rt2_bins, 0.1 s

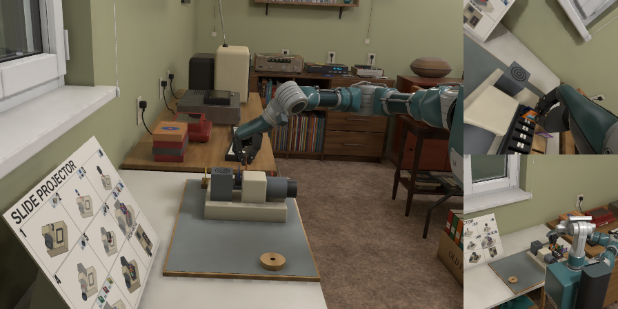R 597 -233 140, 5 -14 -99, 100 3 4, 0, tips 14 41 124, 24 53 125, 6 55 126, -10 43 56, -22 42 51. Camera 460 1011 555, 14 -94 -31, -99 -16 4

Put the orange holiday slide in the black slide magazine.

0 128 128 126 128 128 128 255 128 128 128 128 128 128 128 128 128 128 128 128 128 128 128
